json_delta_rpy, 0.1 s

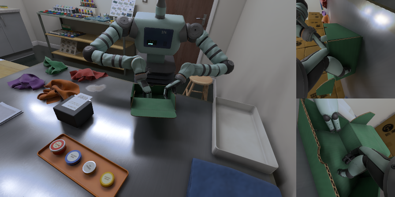R 477 -40 15, 0 0 -100, 87 50 0, 26, tips 13 20 104, 18 59 105, 3 59 105. L 485 94 31, 71 7 -70, -7 100 3, 3, tips 11 -32 103, 17 -48 103, 4 -48 105. Base. Camera 1133 -25 509, -80 -1 -59, -6 100 7

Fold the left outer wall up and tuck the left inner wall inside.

{"right": {"grip": 0.40}, "left": {"position": {"x": -0.4, "y": 0.3, "z": -2.4}, "grip": 0.01, "thumb": {"thumb_x": -0.5, "thumb_y": 3.1, "thumb_z": 2.1}, "index": {"index_x": 0.2, "index_y": -2.0, "index_z": 1.0}, "middle": {"middle_x": 0.0, "middle_y": -1.4, "middle_z": 0.5}}}
